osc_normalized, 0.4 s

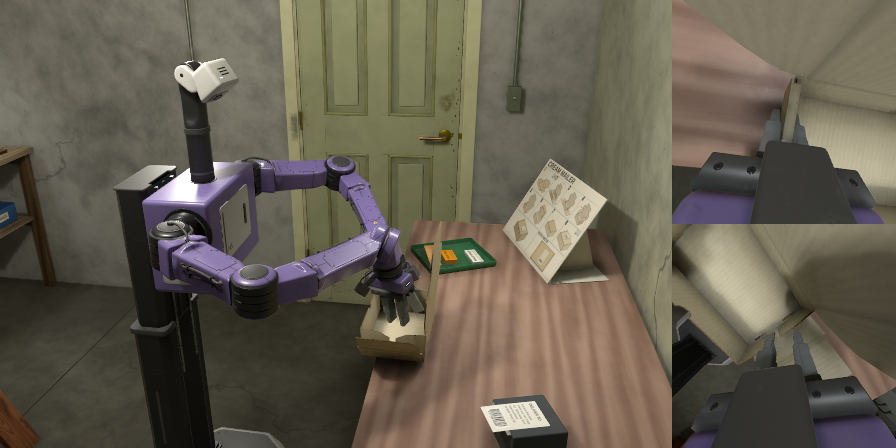R 566 -121 940, 16 10 -98, 88 -46 10, 27. L 595 113 844, 48 -1 -88, -4 -100 -1, 13. Base. Camera 720 -1456 1736, -20 90 -38, 98 21 -3

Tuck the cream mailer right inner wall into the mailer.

[0.050, -0.151, 0.107, 0.285, -0.123, -0.734, 0.75, 0.000, 0.000, 0.000, 0.000, 0.000, 0.000, 0.92, 0.000, 0.000, 0.000]
